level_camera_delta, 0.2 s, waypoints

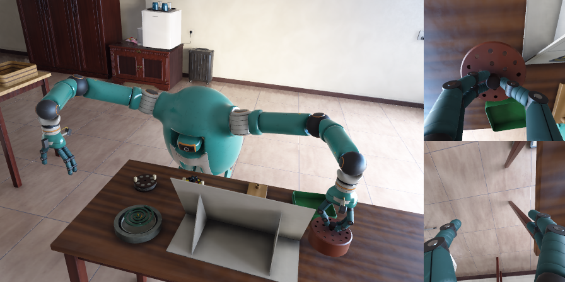R -554 695 1024, -2 100 1, 94 2 -35, 117, tips 0 -68 145, 12 66 147, -12 66 147. L 436 703 774, -1 100 0, -93 -1 38, 15, tips 0 16 144, 12 -15 145, -12 -16 146. Base. Camera 1633, 3 47 88, 100 -6 0

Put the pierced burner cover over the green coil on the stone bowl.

R500500500500500500499t500500500i500500500m500500500 L495452507500500499485t500483492i500515494m500515494 B500500500
